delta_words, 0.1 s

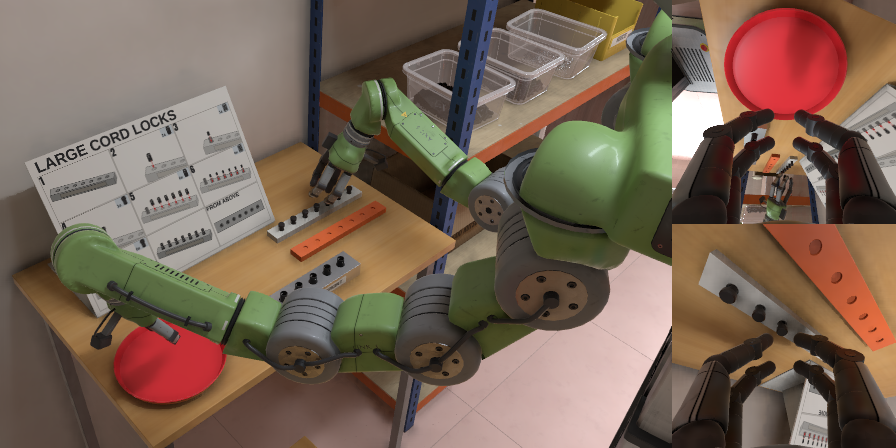R 8 889 1190, -43 90 1, -4 0 -100, 22, tips 18 -19 147, 18 19 146, -18 19 147, -18 -18 147. L -238 839 754, 24 89 39, -85 0 52, 21, tips 18 19 146, 18 -19 146, -18 -18 146, -18 19 147. Base. Camera 943, 3 64 77, 100 -4 0

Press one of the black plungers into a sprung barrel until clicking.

R down 12 tipaway 0 open 1t500500500i500500500m500500500r500500500 L right 0 open 1t500501500i500500500m500500500r500500500 B500500500
